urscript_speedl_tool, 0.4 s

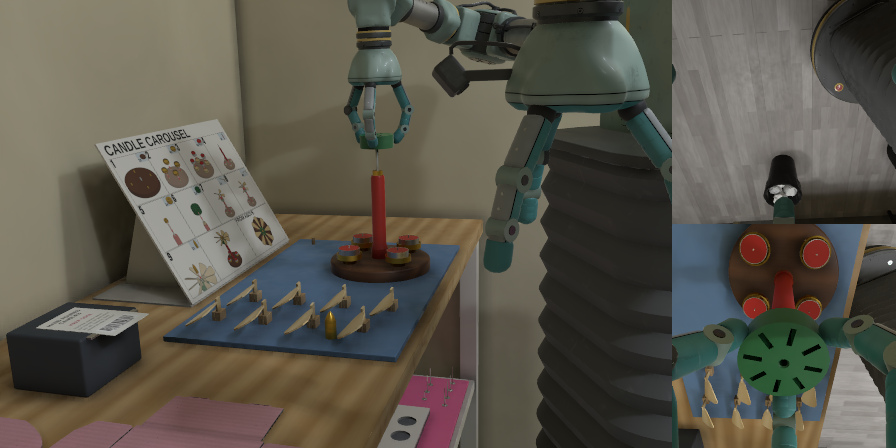R 65 142 1268, 0 100 0, 71 0 -70, 53, tips 0 -35 146, 30 17 147, -30 17 146. L 168 134 522, 0 100 0, -15 0 99, 142, tips 0 82 147, 71 -41 147, -71 -41 147. Base. Camera 389, -1 23 97, 100 4 0

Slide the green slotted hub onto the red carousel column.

speedl(in_tool([-0.001, 0.000, 0.067, 0.00, 0.00, 0.00]), a=5) # right
rq_move(186) # right
set_thumb([0.000, 0.000, 0.000]) # right
set_index([0.000, 0.000, 0.000]) # right
set_middle([0.000, 0.000, 0.000]) # right
speedl(in_tool([0.000, 0.000, 0.000, 0.00, 0.00, 0.00]), a=5) # left
rq_move(0) # left
set_thumb([0.000, 0.000, 0.000]) # left
set_index([0.000, 0.000, 0.000]) # left
set_middle([0.000, 0.000, 0.000]) # left
set_base([0.000, 0.000, 0.000])
